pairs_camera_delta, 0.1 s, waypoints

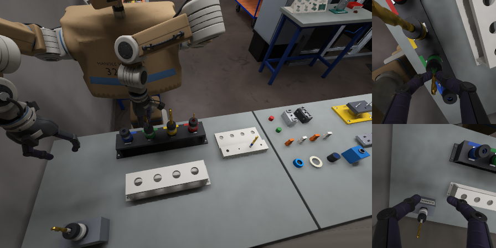R -365 82 485, -2 59 81, 92 -31 24, 50, tips 0 -34 146, 0 33 147. L -160 -7 679, -2 58 81, -22 79 -57, 3, tips 0 10 146, 0 -9 146. Base. Camera 738, 2 -59 -81

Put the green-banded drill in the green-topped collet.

R: position x=+0 y=+0 z=+0 rotation rx=-0.2 ry=+0.0 rz=+0.4 grip=+1 thumb thumb_x=+0 thumb_y=+0 thumb_z=+0 index index_x=+0 index_y=+1 index_z=+0 | L: position x=-1 y=+4 z=+7 rotation rx=-0.1 ry=-0.1 rz=+0.1 grip=-3 thumb thumb_x=+0 thumb_y=-6 thumb_z=-3 index index_x=+0 index_y=+11 index_z=-5 | base forward=+0 left=+0 turn_left=+0.0
